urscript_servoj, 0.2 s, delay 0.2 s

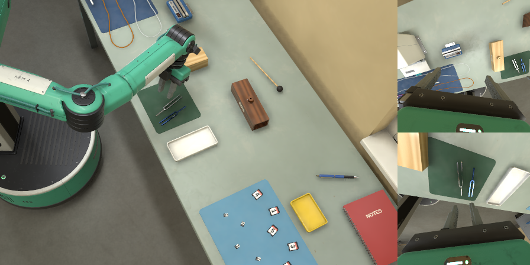R joints 85 19 -96 71 -92 102 0, 648 -138 116, -22 -28 -93, 80 -60 -1, 29. L joints 94 38 -82 82 -89 101 -136, 678 240 289, 0 0 -100, 0 -100 0, 110. Torso joints 628. Camera 728 -947 1377, 2 46 -89, 100 1 3
servoj([1.4841, 0.3282, -1.6825, 1.2467, -1.5980, 1.7773, 0.0021]) # right
rq_move(188) # right
servoj([1.6321, 0.6569, -1.4257, 1.4258, -1.5513, 1.7566, -2.3668]) # left
rq_move(0) # left
set_torso([0.628])

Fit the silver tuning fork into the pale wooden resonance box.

servoj([1.3835, 0.2677, -1.7102, 1.1209, -1.6245, 1.7043, 0.0738]) # right
servoj([1.6317, 0.6578, -1.4256, 1.4275, -1.5511, 1.7563, -2.3660]) # left
